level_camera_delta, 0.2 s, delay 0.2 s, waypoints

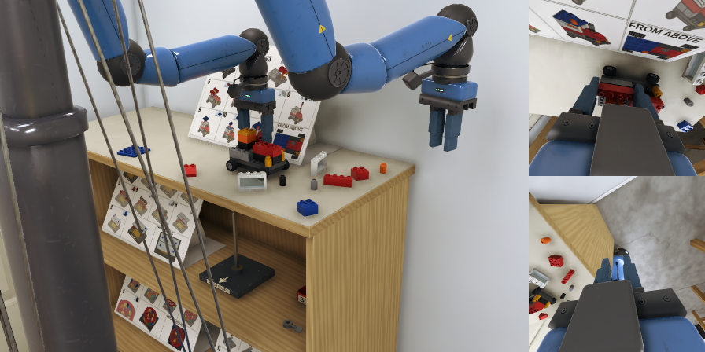R 344 326 999, 0 100 0, 56 0 -83, 24. L -32 385 1262, 0 100 -1, 76 0 -65, 62. Base. Camera 458, -1 36 93, 100 3 0

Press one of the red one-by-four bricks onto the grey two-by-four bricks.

R500499500 L500503500501499499490 B500500500
